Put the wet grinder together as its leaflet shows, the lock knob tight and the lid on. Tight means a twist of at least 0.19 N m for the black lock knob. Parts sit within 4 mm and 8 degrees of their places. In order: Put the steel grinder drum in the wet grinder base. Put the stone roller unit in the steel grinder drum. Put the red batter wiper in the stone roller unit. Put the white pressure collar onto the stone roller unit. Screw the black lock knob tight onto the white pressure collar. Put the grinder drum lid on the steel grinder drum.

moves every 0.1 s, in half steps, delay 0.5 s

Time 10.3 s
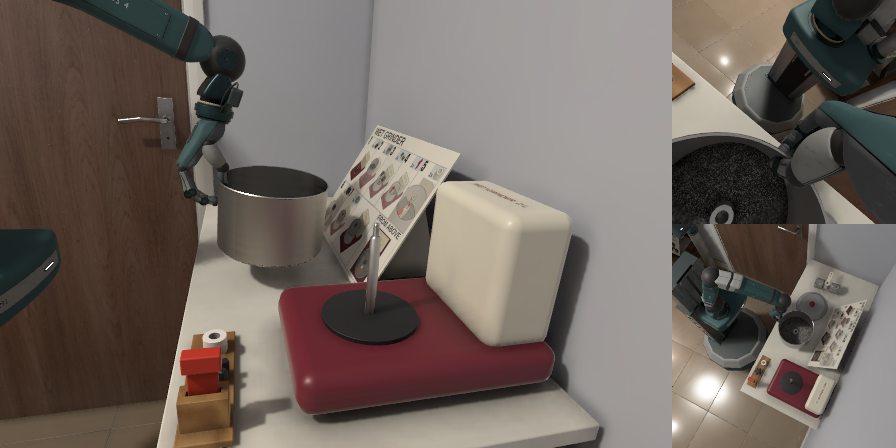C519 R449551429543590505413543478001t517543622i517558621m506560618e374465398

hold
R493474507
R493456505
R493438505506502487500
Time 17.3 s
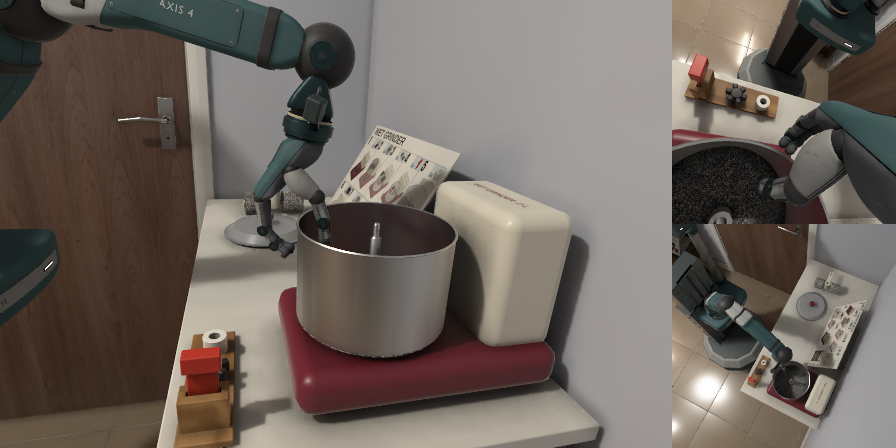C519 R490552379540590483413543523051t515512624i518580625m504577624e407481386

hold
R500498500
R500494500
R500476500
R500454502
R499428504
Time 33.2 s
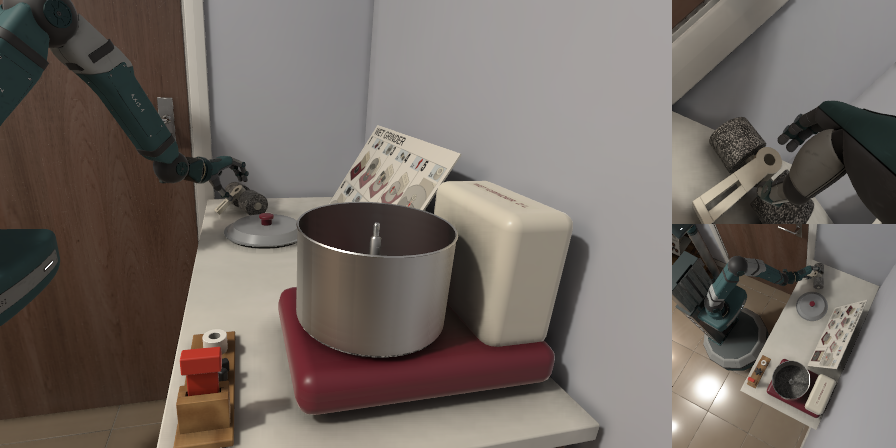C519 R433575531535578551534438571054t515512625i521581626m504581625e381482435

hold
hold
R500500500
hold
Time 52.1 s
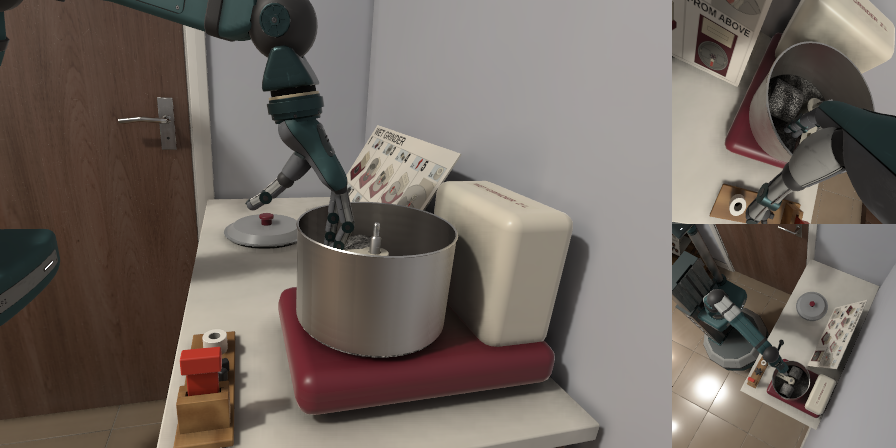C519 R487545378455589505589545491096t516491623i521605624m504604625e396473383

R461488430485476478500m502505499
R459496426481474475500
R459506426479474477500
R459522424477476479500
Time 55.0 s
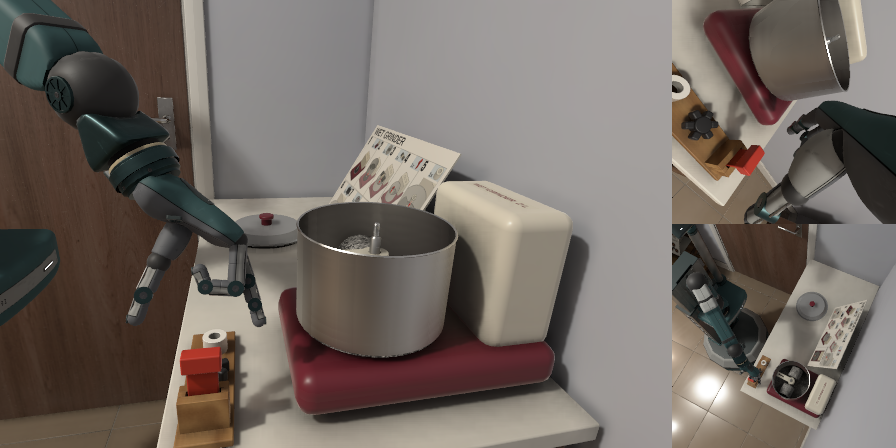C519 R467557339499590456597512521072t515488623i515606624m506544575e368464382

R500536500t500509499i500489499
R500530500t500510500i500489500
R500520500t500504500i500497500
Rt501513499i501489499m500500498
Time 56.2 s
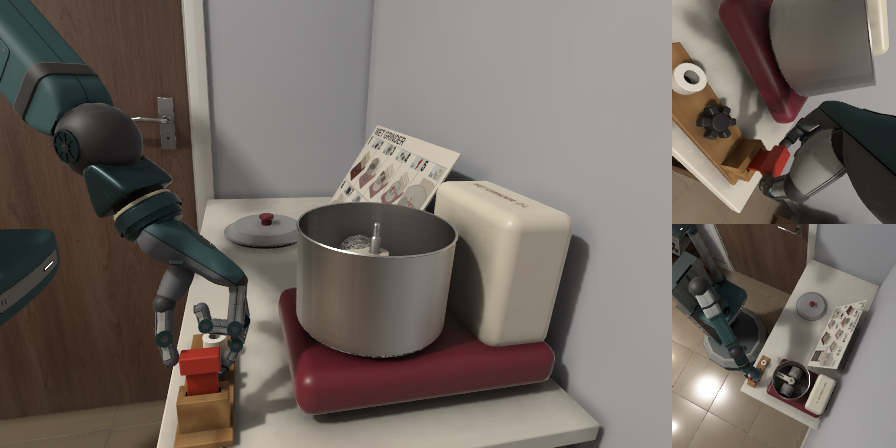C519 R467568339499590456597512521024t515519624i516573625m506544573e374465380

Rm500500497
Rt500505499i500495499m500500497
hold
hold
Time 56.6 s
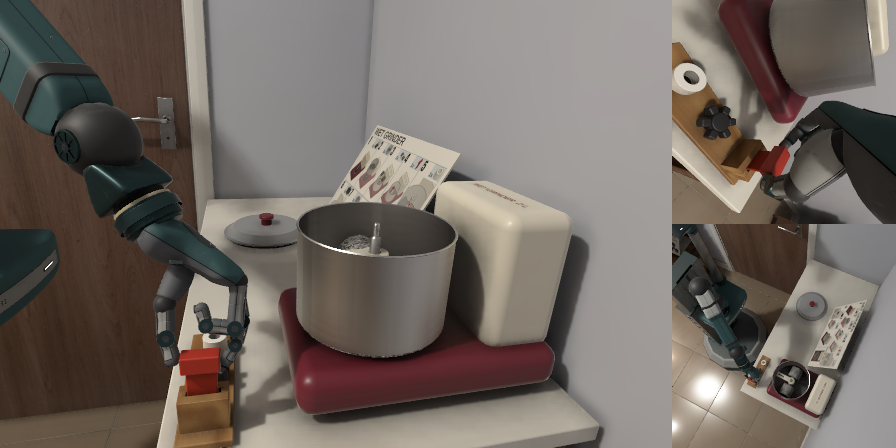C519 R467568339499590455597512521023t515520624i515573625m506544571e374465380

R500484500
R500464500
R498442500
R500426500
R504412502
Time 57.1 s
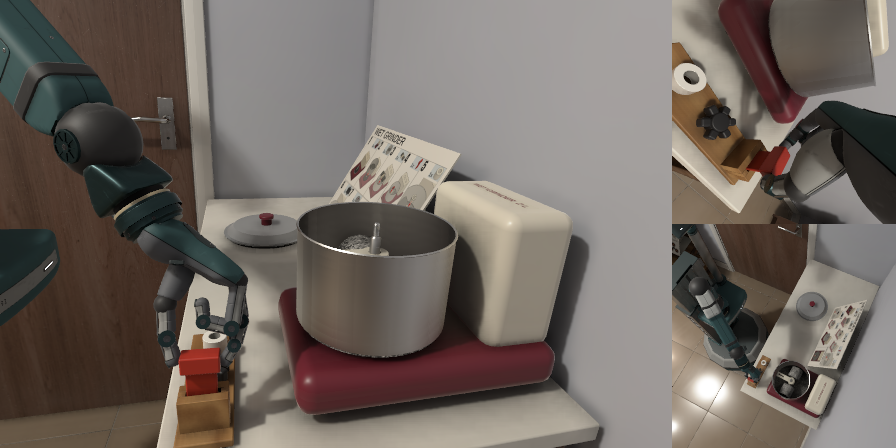C519 R467568339499590456597512521023t515520624i515572625m506544568e374465380

R509402507
R520398515504500501500
R533400524506500501500
R542406532508500501500
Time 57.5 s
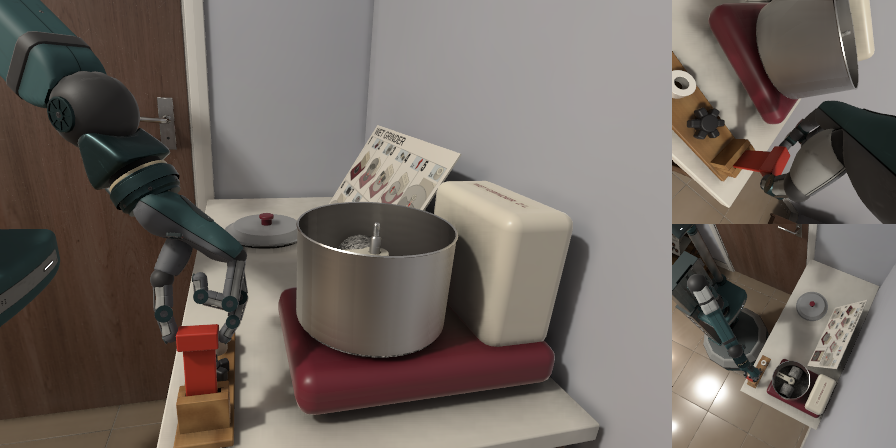C519 R467557339499590455597512521023t515520624i515572625m506544568e368464382

R546410534508500501500
R551416541510500503500
R559426546510500503500
R571452556512502502500
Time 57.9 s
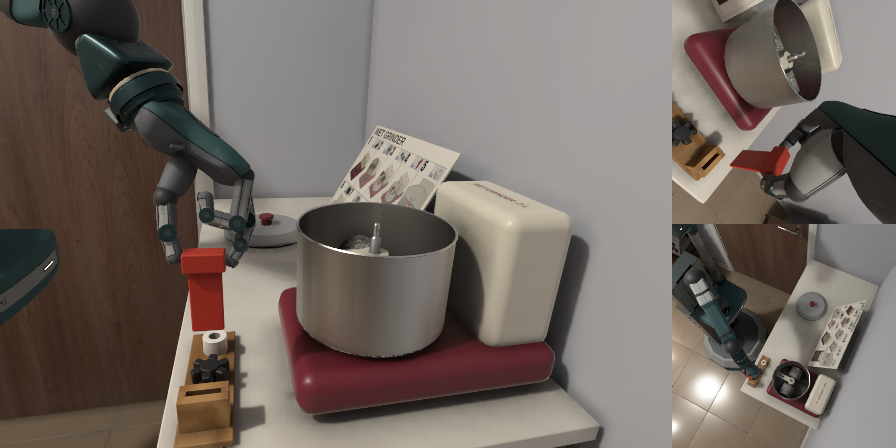C519 R472535342499591458597511522022t515520624i515572625m506544568e364463384

R579478563514504502500
R577510560514504504500
R564536553510504503500
R538554533506502501500
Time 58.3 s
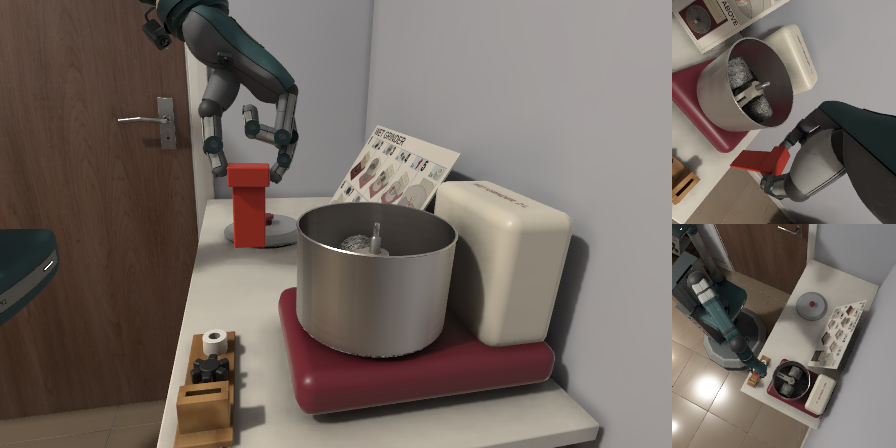C519 R482517351497593464597512523022t515520624i515572625m506544568e372464383

R514560514
R501548504
R499532504
R500516502
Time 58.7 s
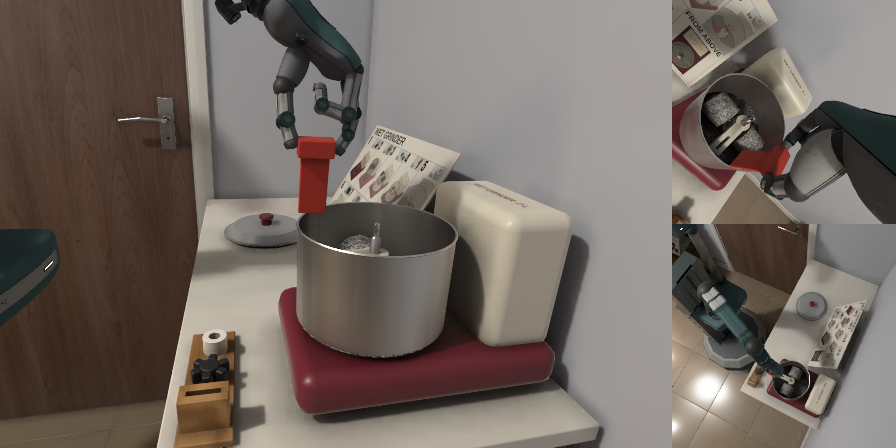C519 R498518363493596473597513521022t515520624i515572625m506544568e387469382

hold
hold
hold
R500504502
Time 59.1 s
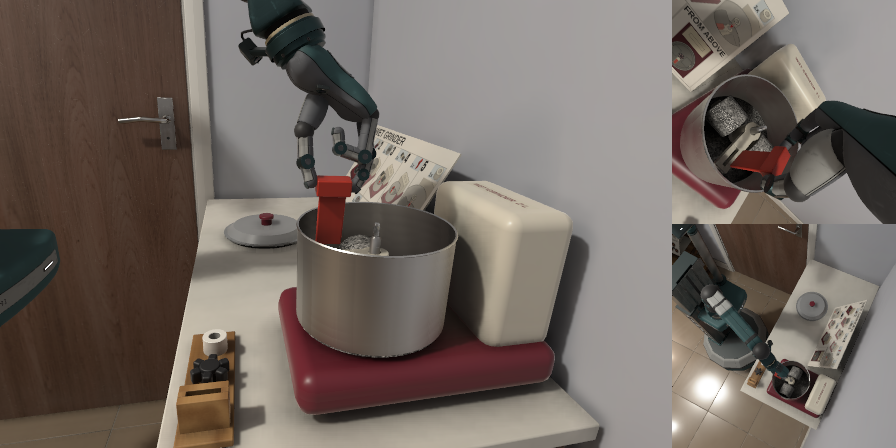C519 R500528365493596474597512521022t515520624i515572625m506544568e389470382

R500508502502502500500
R500510502
R500510502
R500510502502502500500
R499510504
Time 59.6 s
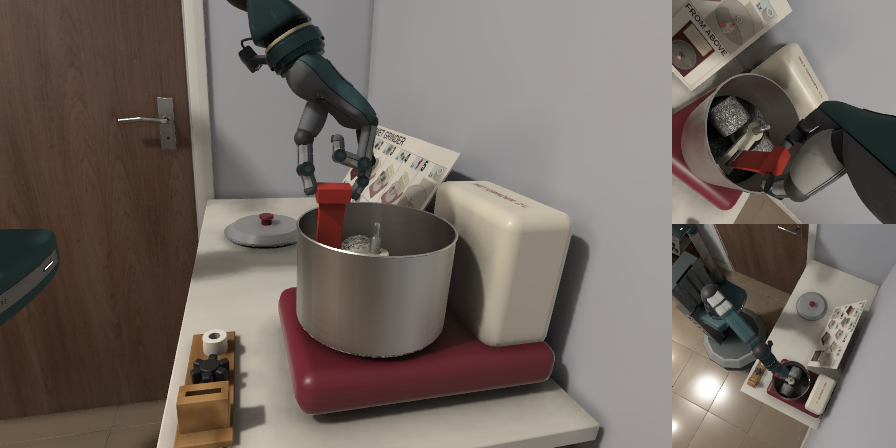C519 R500529365494596474597512521022t515520624i515572625m506544568e389470382

R499506508502502500500
R498502512504502501500
R496500514504504501500
R496498514504504501500
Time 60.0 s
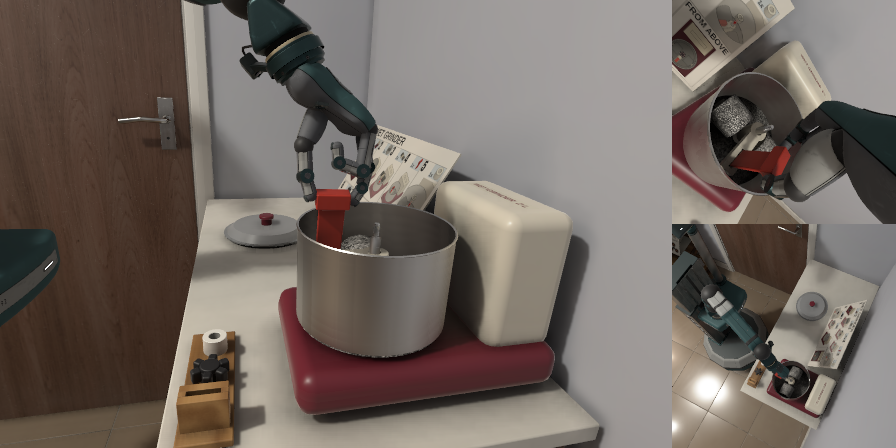C519 R500531366493597475597512519022t515520624i515572625m506544568e389470382

R499498510
hold
hold
hold
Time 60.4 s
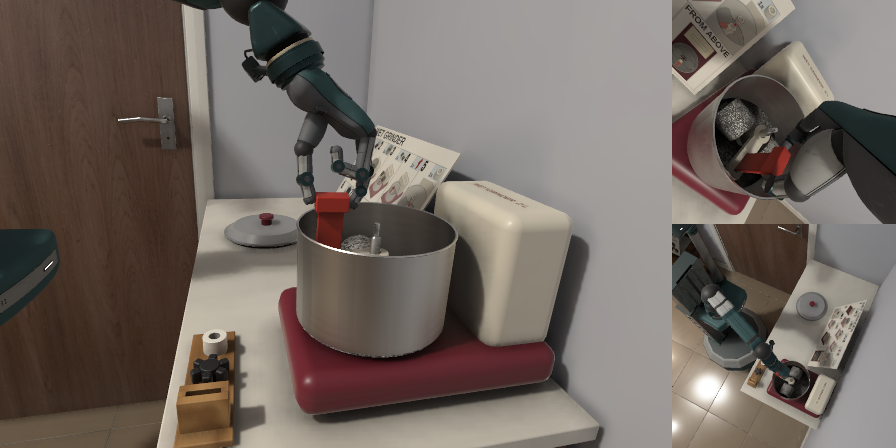C519 R500532368492597478598512518022t514520624i515572625m506544568e389470383

R502518500501500504500
R506536499501500508500
R506548499503500510500
R504552499503500510500
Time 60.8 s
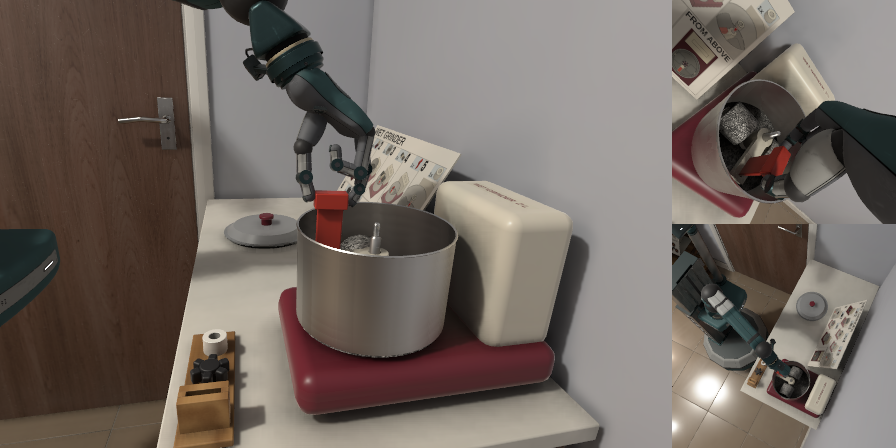C519 R499532369492597479598512517022t515520624i515572625m506544568e388470383

R502546500501500508500
R502538500501500506500
R500522500
hold
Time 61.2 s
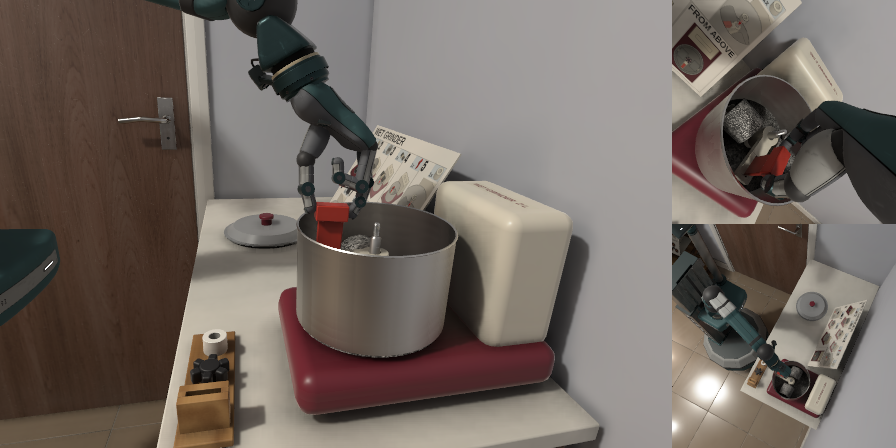C519 R500539369487597479597517517022t514520624i515572625m506544568e392471383

hold
hold
Rt500504500i501497500
R500498500t500501500i500499500
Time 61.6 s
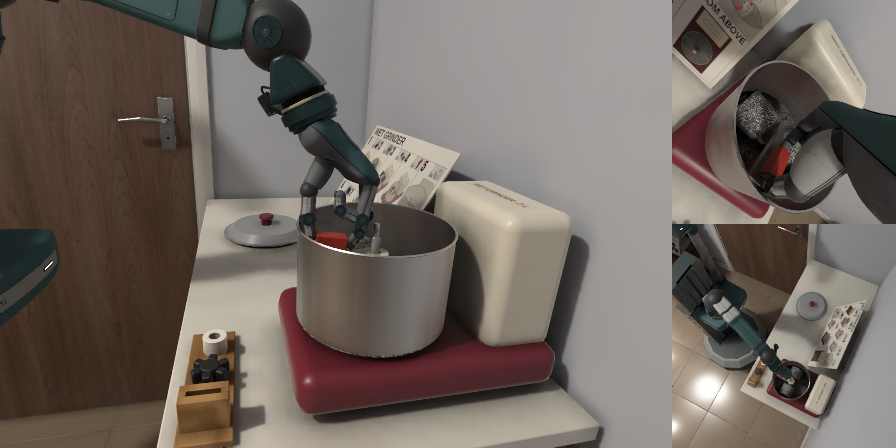C519 R500547369482596480596521517023t514520624i515571625m506544568e396473382

R500496500t500499500i500501500
R502494500t500497500i500503500
R504480501t500497500i500503500
R506464501
R498436500502506500500i500502500m500500501
R482420500506514497500t501500500i500502500m500500504
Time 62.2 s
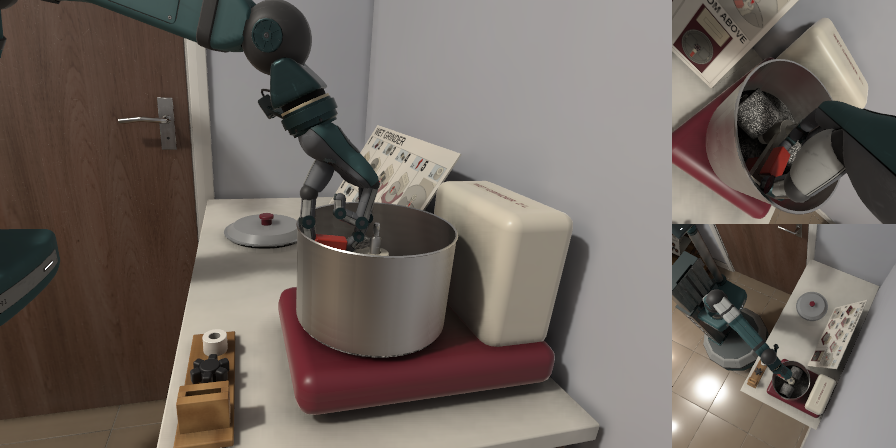C519 R500546369482596480596521517024t514519624i515572625m506544568e396473382

R452440496514534488500m500500505
R424474494523552481500m500500504
R412494493527558477500m500500503
R412502493529558478500
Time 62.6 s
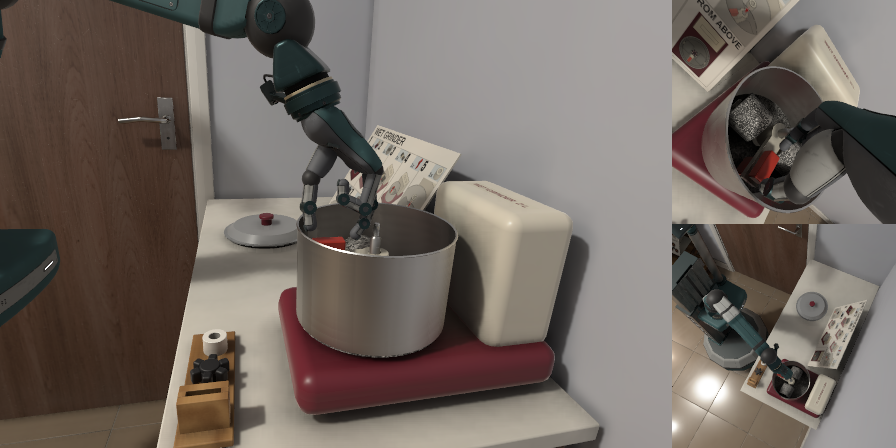C519 R501538369482597481597521516028t514516624i515575625m506544568e395473382

R412514493531558478500
R412532493531556478500
R426568492527544481500
R446600495520532486500
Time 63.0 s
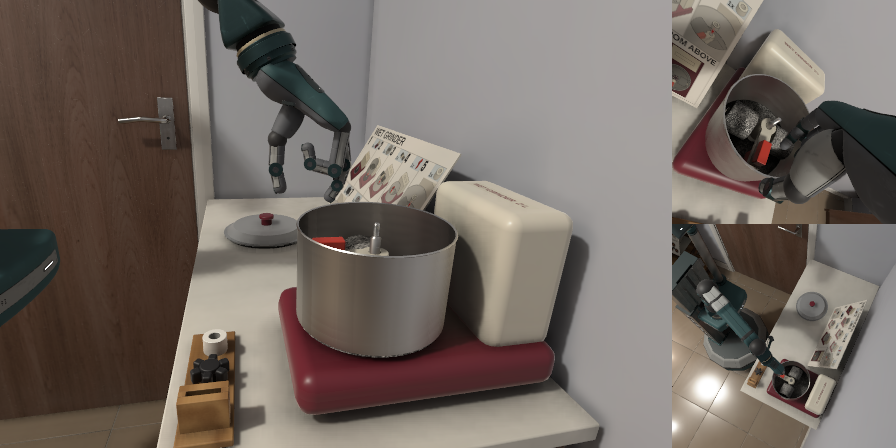C519 R487530369492600501599508485029t515516624i515577625m506544573e375465384

R462616495515524490500
R471618494511518491500
R474610495509514493500
R478596497509512495500
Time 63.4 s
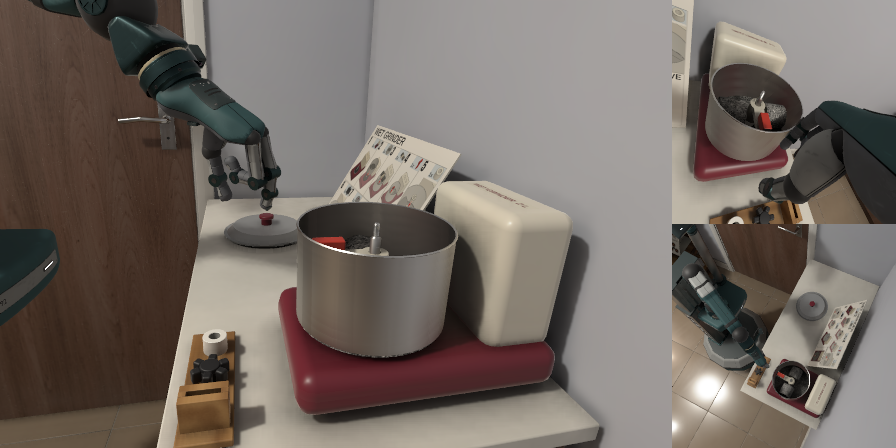C519 R470538369514597522586499448029t515516624i515577625m506544574e354462388

R484570498506510497500
R488546498504506499500
R494524499
hold
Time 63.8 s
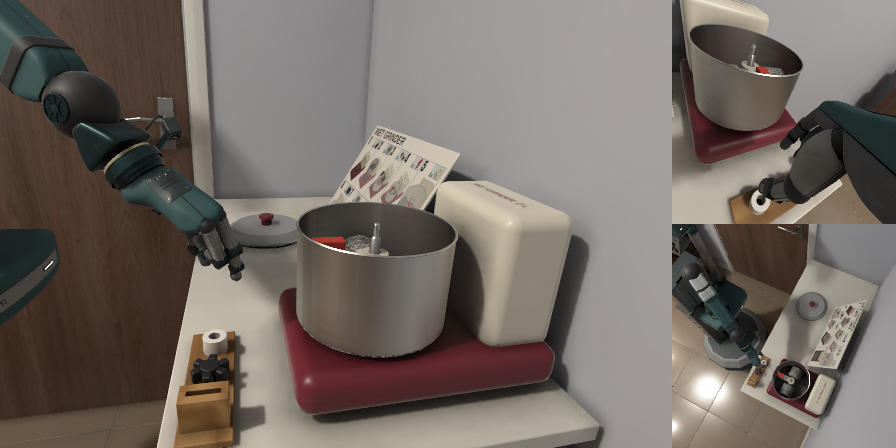C519 R463563369524593528577499436029t515516624i515577625m506544574e358462387

hold
hold
R500516498
R498534498
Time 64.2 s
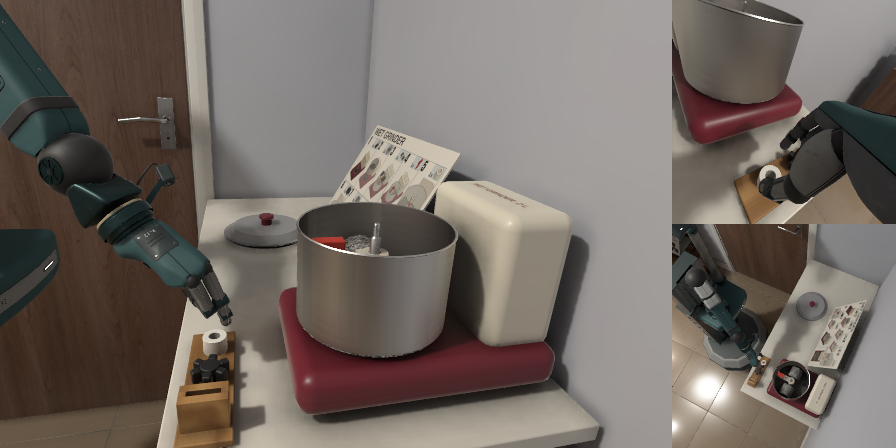C519 R461574369527591530573500432029t515516624i515577625m506544574e365463385

R500542500
R500538500
R498532500
R498524500
R500514500500500498500
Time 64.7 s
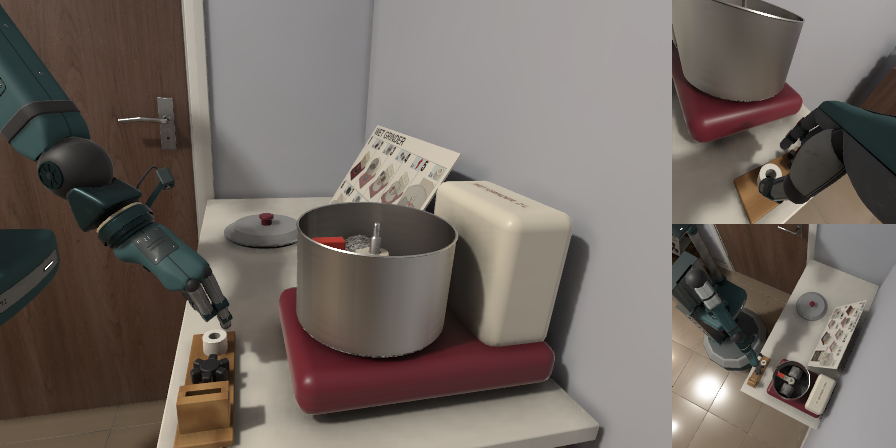C519 R461576369527591530573500432029t515516624i515577625m506544574e368463384

hold
hold
hold
Rt500510500i500490500
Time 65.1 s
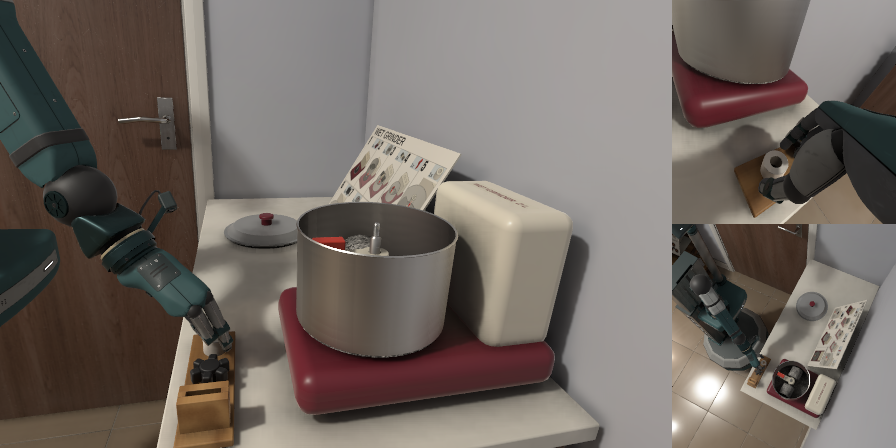C519 R461584369527591530573501432029t515516624i515577625m506544574e375465382

Rt501504500i501496500
Rt500503500i500497500
Rt500504500i500496500
Rt500504500
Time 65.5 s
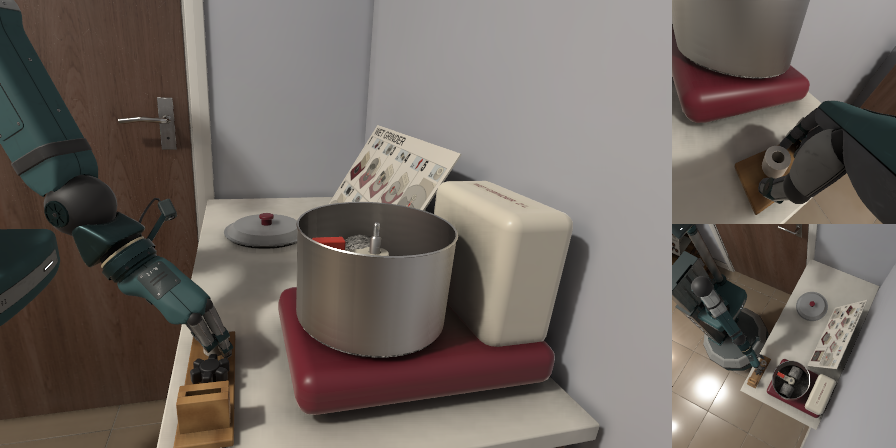C519 R461585369528591530573500432029t515516624i515577625m506544574e376465382

Rt500504500
Rt500503499i500497499
Rt500508498i501492498m500500498
Rt501512497i502487497m500500497
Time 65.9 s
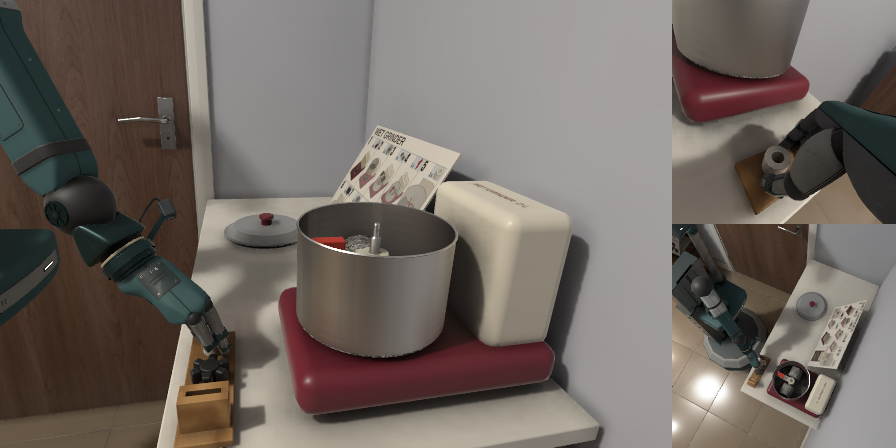C519 R461585369528591530573500432020t515522624i515571625m506544574e376465382

Rm500500497
Rt501512497m500500497
Rm500500497
Rm500500497
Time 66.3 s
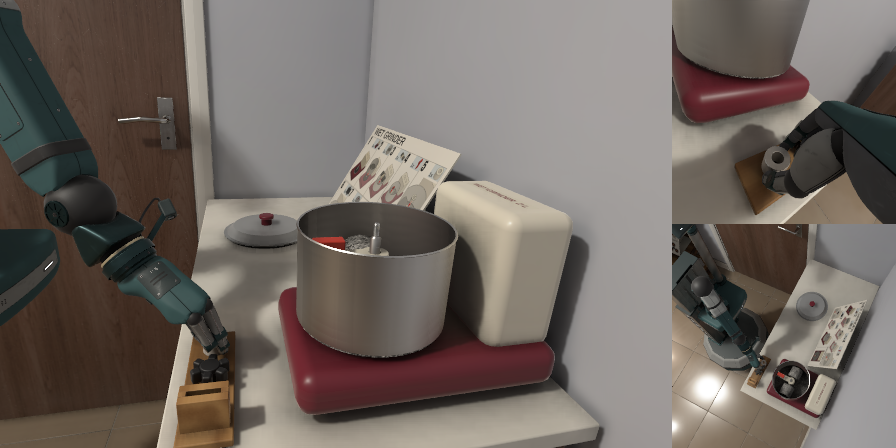C519 R461585369528591530573500432014t515526624i515567625m506544574e376465382

Rt501511498m500500497
hold
R500488500t501510498i501490497m500500497
R500470500t501509498i501491498m500500497
R504448499t501508498i501492498m500500497
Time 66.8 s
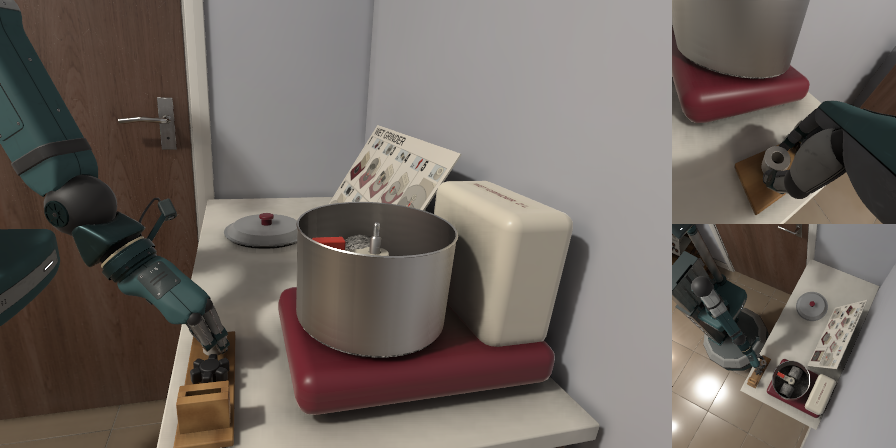C519 R461585369528591530573500432013t515527624i516566625m506544569e376465382

R510426499t501507498i500493498m500501498
R520408501500498500500t501506499
R532396502i501494499m500501499
R542392503500496502500t501508498i501492498
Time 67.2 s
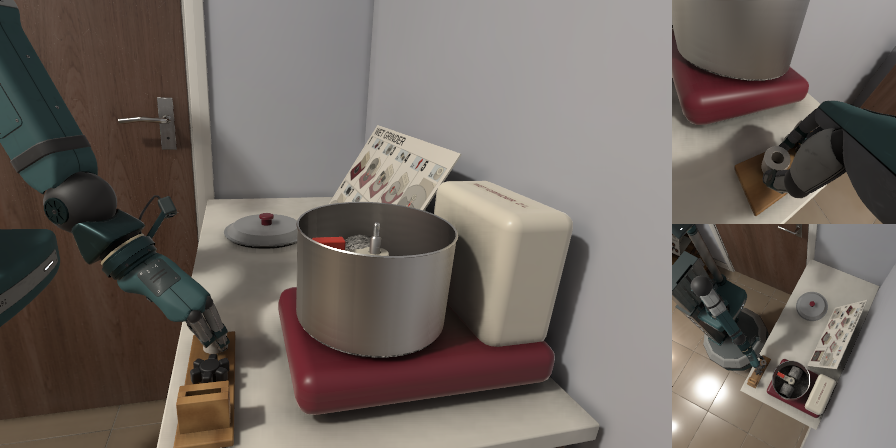C519 R461582369528591530573500432013t515526624i516566625m507544565e373464383

R546390504t501509498
R552392505500496500500t501509498i501491498
R558396503
R574414504500496500500
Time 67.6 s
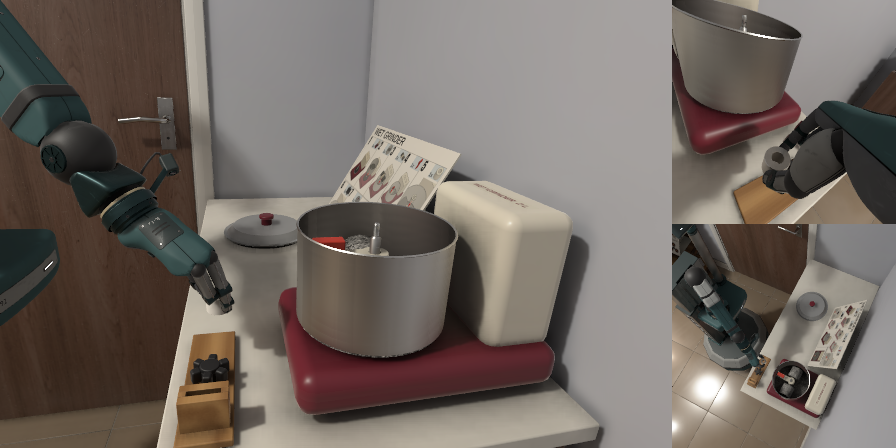C519 R465563369528591530574500433015t515526624i515566625m507545563e360462386

R594440506500494500500t500508498i501492498
R610466508500494498500t500507499
R616488509500494498500i501493499
R608502508
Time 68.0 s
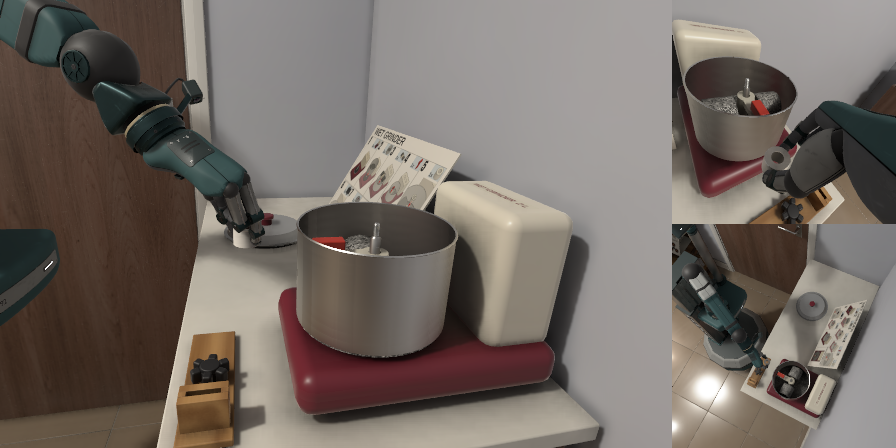C519 R476540369526591531576500435014t516526624i515566625m507545563e357462387

R592510506500496498500t500506499i501494499m500500501
R568514505t501504499i501495499m500500502
R538522503t501503499i501497499m500499503
R514522500t500502499m500499504
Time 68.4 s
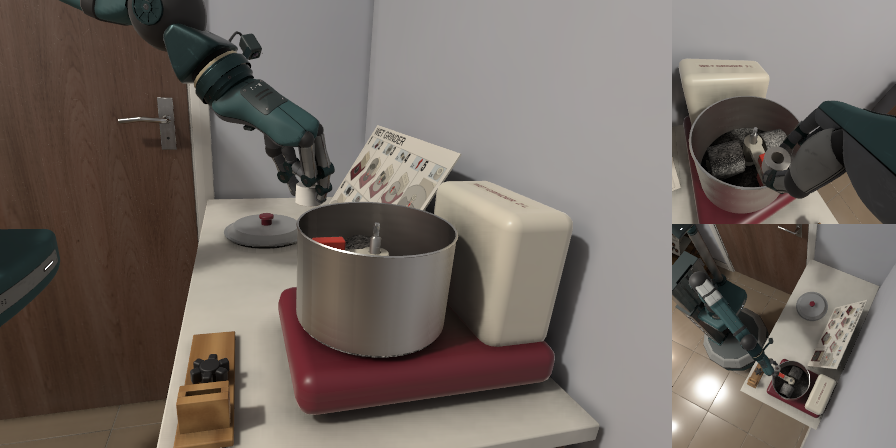C519 R498531370524592532578501438015t515526624i515566625m507545563e376465384

Rt500502500i500498500m500499504
R500502500t500504499i500496499m500500504
Rt501508498i501492498m500500501
Rt500508499m500501498
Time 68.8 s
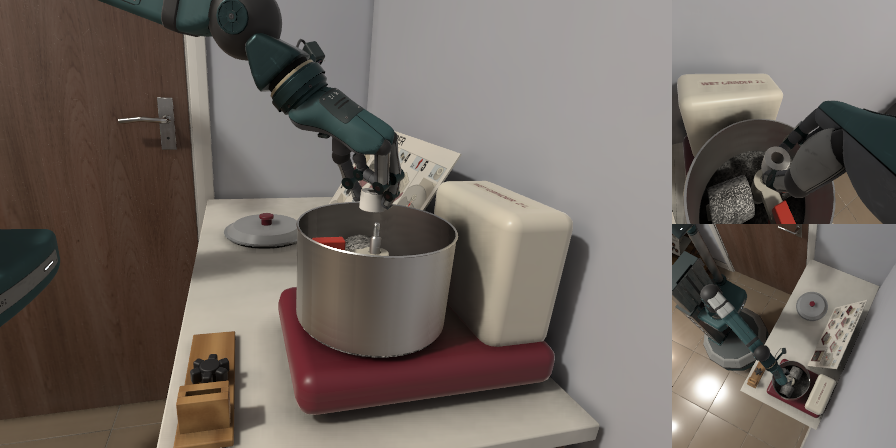C519 R513534371524592533580501440015t516526624i515567626m507545564e390470382

R500508500500500498500t500506499i501494499m500500497
R500522498501500496500t500508498i501492498m500500497
R500532498t501507498i501493498m500500497
R498540498t500506499i500494499m500501498
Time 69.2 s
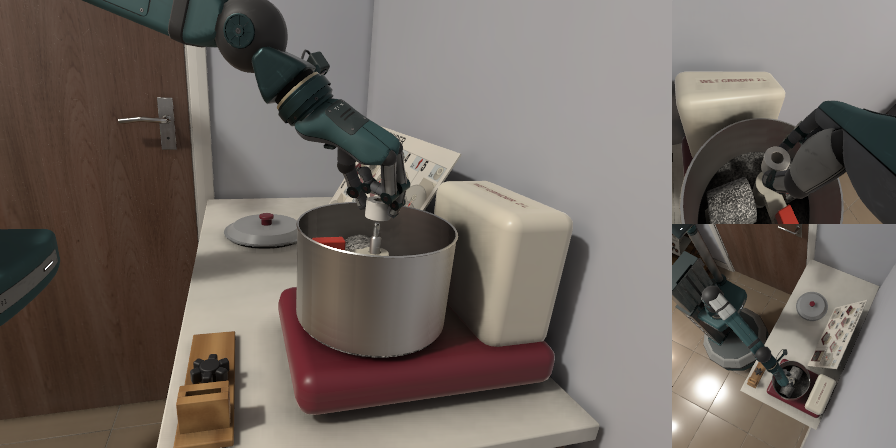C519 R514535371525591533580500440014t516526624i515566625m507544569e390471382

R498540500m500501500
R500536500t501508499i501493499
R500524500t501506499i501493498
R500512500t501504499i501495498
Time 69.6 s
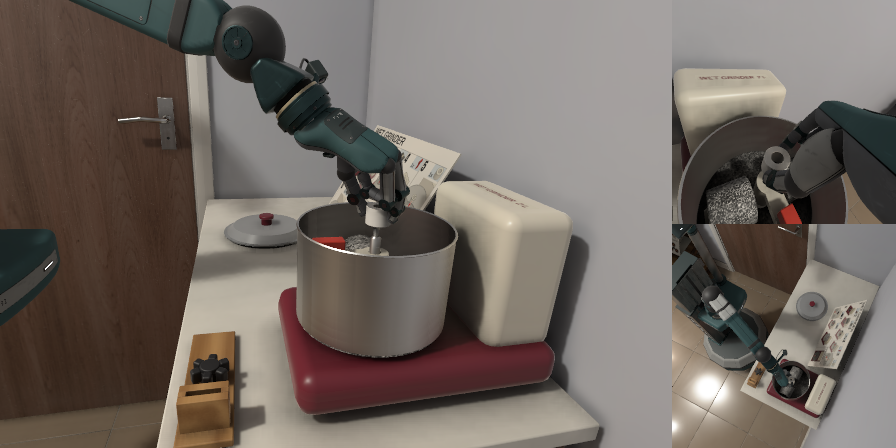C519 R514539371526591532579499439014t515526624i516566625m507544565e391471382

Rt500503499i500496499m500499501
R500500498500500500500t500503500i500498500m500499503
Rt500506499i500494499
Rt500509498i501492498m499500500
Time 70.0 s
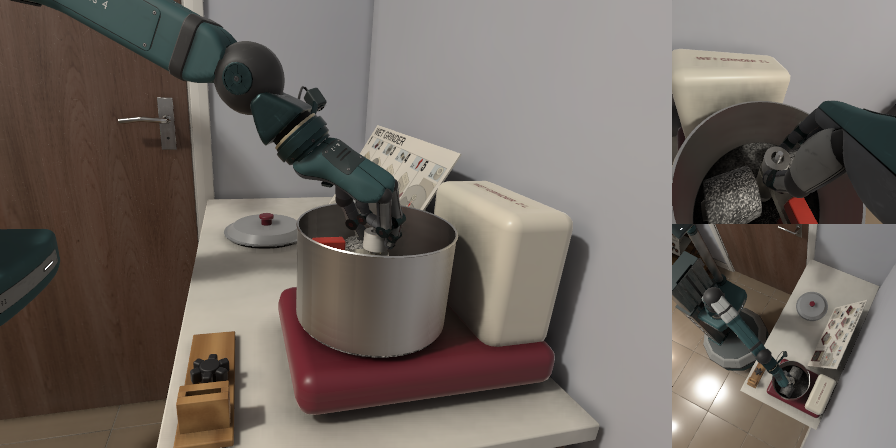C519 R514547371526591532579499439014t515526624i515566626m507545565e393472382

R500500500t500506499i501495499m500500499
Rt500501500i500499500
Rt500498500i500502500
Rt500496500i500504500m500500501
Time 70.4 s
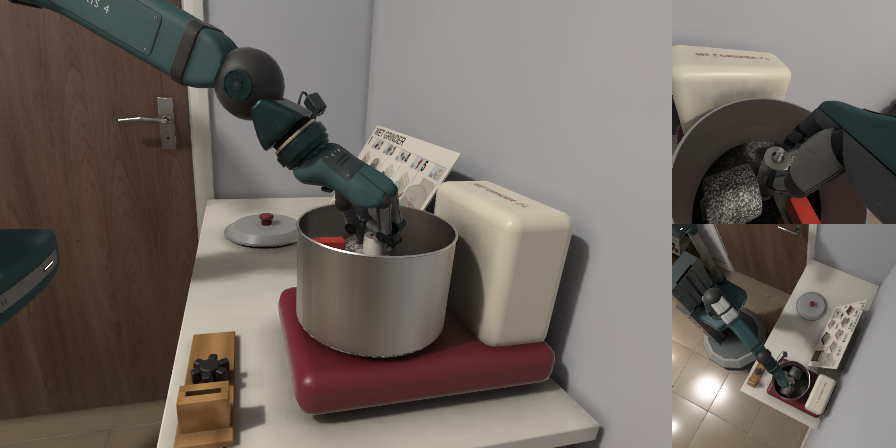C519 R514547371526591532579499439014t515526624i515566625m507544567e393472381

Rt500495500i500505500
Rt500492500i500510500m500500502
Ri500507500m500500505
Rm500500506
hold
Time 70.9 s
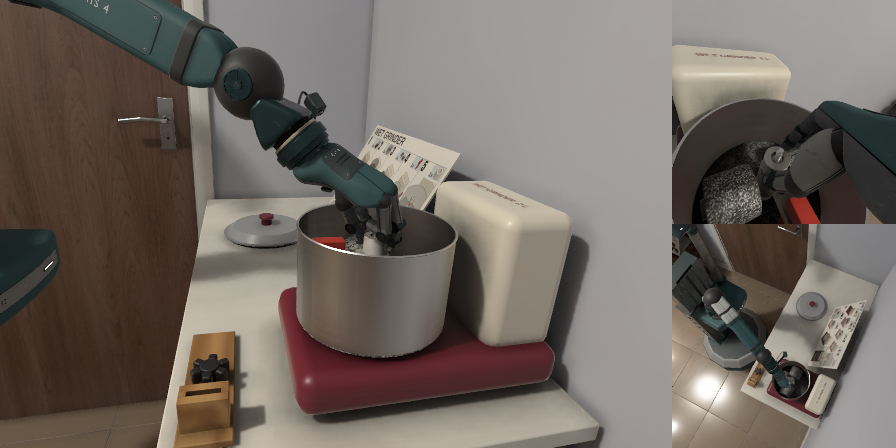C519 R514547371526591532579499439017t515524625i515569625m507544566e393472381

Rm500500503
R500496500
R500478500
R498456500
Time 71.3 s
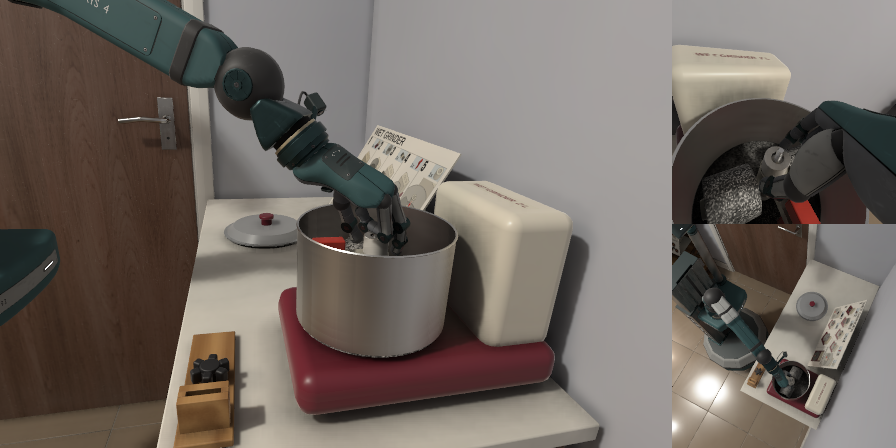C519 R514547371526591532579499439029t515517625i515577626m507544571e393472381

R492432497496498499500
R479418493490492503500
R445440485475476507500
R411472474458460511500
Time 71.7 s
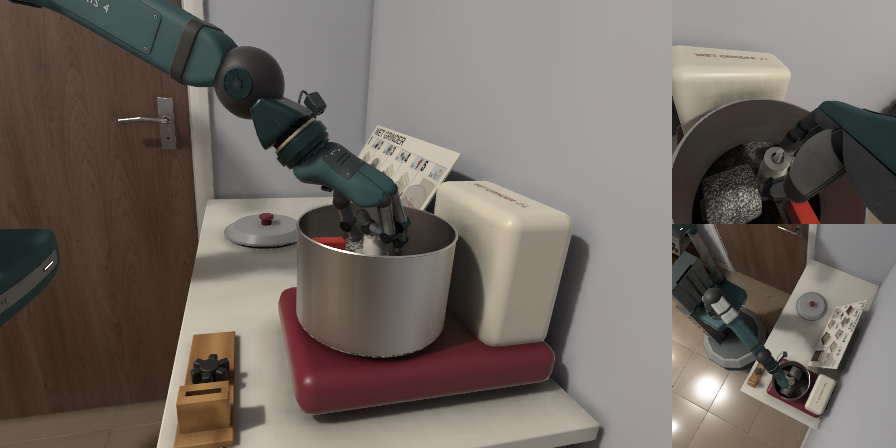C519 R514545371526591532579499439029t515516625i515577626m507544574e392471382

R395492468450454512500
R393500468450452514500
R393516468452454516500
R399536471454456514500
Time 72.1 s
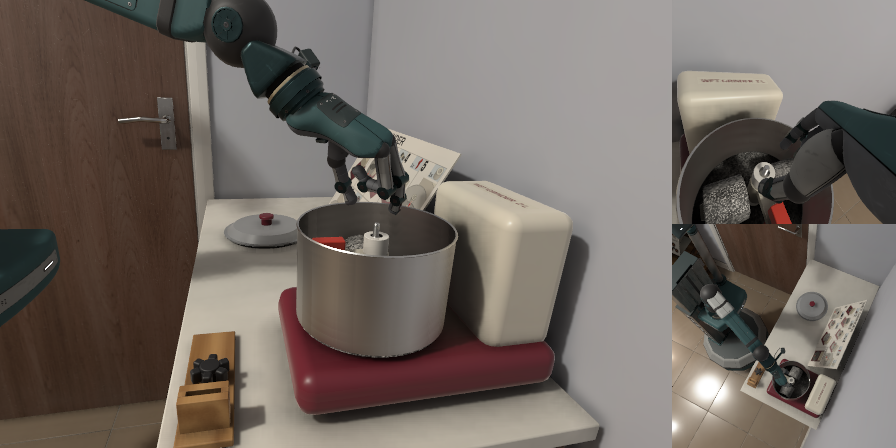C519 R508531369522594526584495447029t515516625i515577626m507544574e384468382

R418568475464464513500
R440598482472474511500
R458614484481482508500
R465614487485486506500
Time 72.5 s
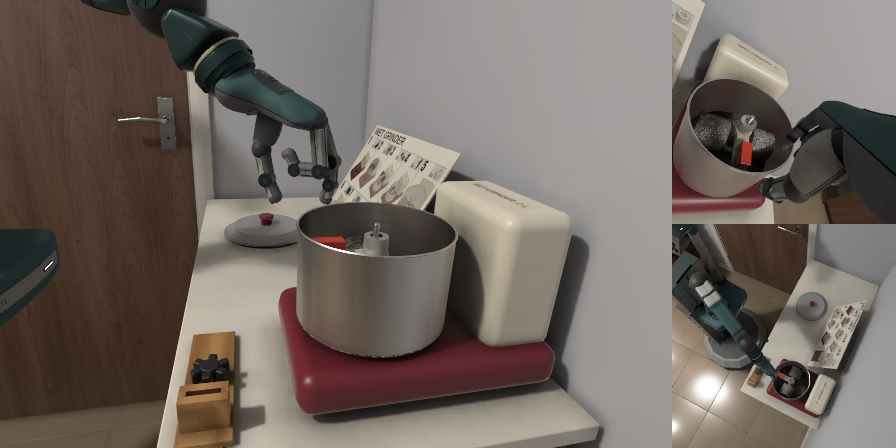C519 R484532361509599495598490482029t515516625i515577626m507544574e366463385

R471606490489488507500
R477592493489490505500
R482570496492492503500
R486546496
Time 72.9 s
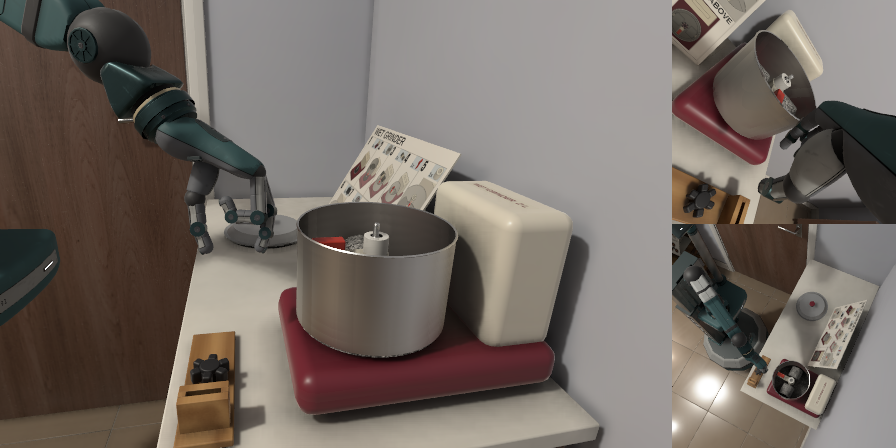C519 R470551357506596474600495505029t515516625i515577626m507544574e361463386

R492524497498498502500
hold
hold
hold
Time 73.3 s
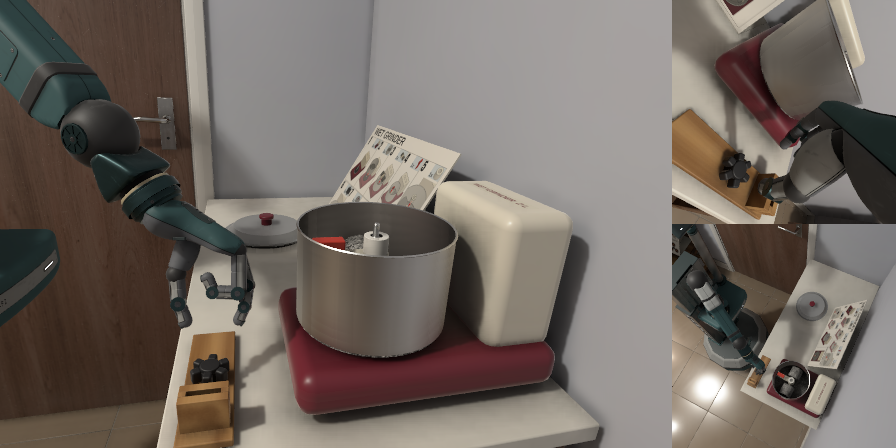C519 R465570355505594467599499513029t515516625i515577626m507544574e369464383

R500516500504504501500
R500532500506508501500
R500540500504506501500
R500538500502504500500
R500532500
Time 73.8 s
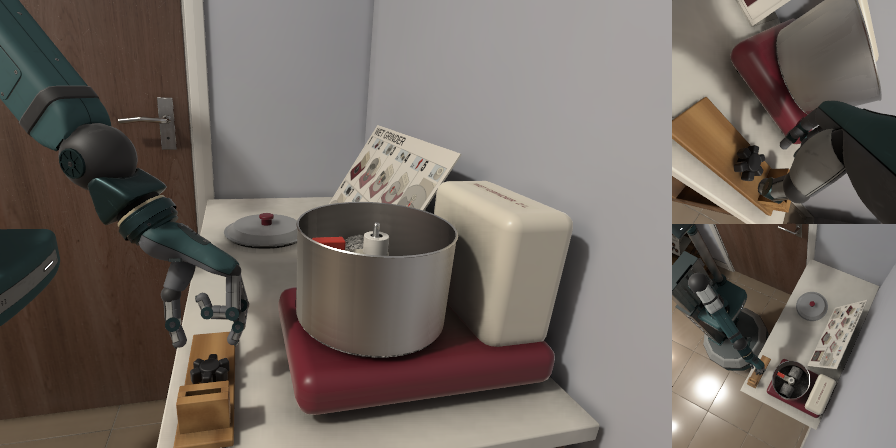C519 R464573354505594466599500514029t515516625i515577626m507544574e370464383

R500524500
R498514500500500500500
R500504500
hold
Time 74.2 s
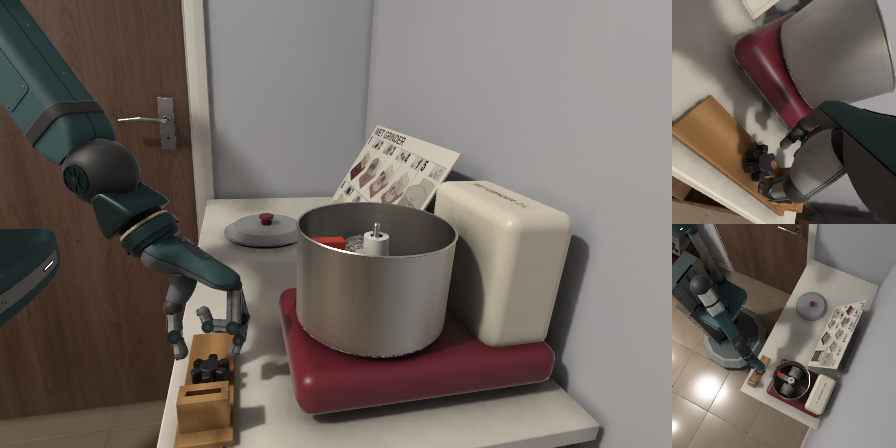C519 R464580354503595469599500510029t515516625i515577626m507544574e376465381

hold
Rt500506500i500494500
Rt500512500i500488500
Rt500512500i500487500
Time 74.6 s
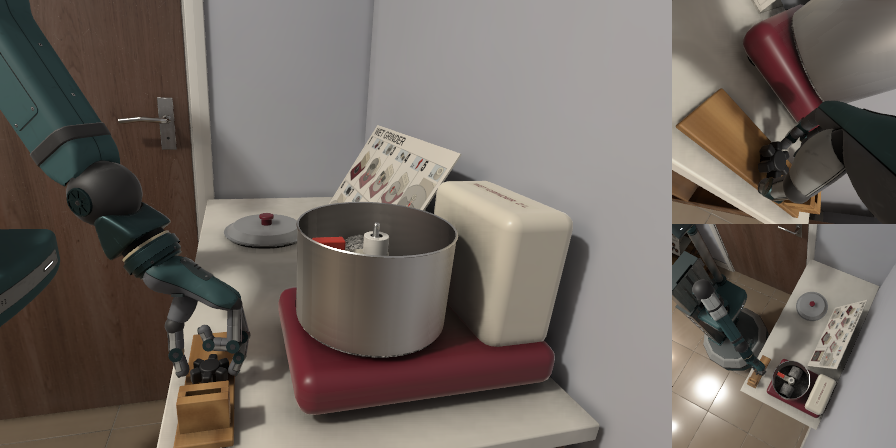C519 R464584354503595470600500510029t515516625i515577626m507544574e379466380

Rt500502500i500498500
Rt500504498i501495498m500500499
Rt501510497i502490497m500500497
Rt501513497i502487497
Rm500500497
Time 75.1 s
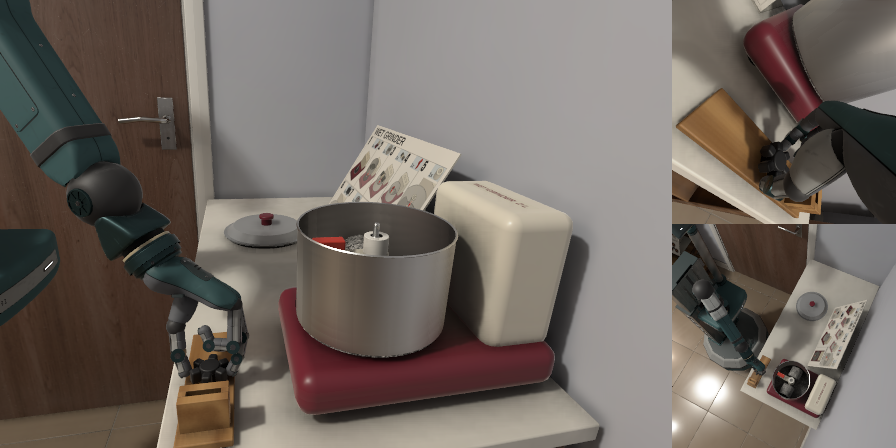C519 R464584354503595470600500510020t515522625i515571626m507544574e379466380

Ri501487497m500500497
Rt500513498m500500497
Ri502486497m500500497
R500496500
